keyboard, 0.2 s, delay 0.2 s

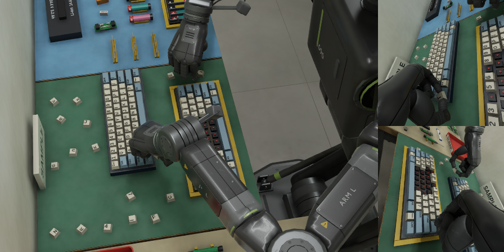R 3 1040 884, 0 100 -1, -35 -1 -94, 0, tips 21 44 80, 17 48 124, 6 44 74, -10 41 66, -23 39 60. L -78 1059 668, -1 100 -1, 67 0 -75, 5, tips 18 -31 107, 18 -60 108, 6 -44 72, -10 -40 64, -22 -40 58. Base. Camera 1115, -1 82 58, 100 1 0

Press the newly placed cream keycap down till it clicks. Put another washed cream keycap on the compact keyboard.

L> d28 f6 w18 e10 x1
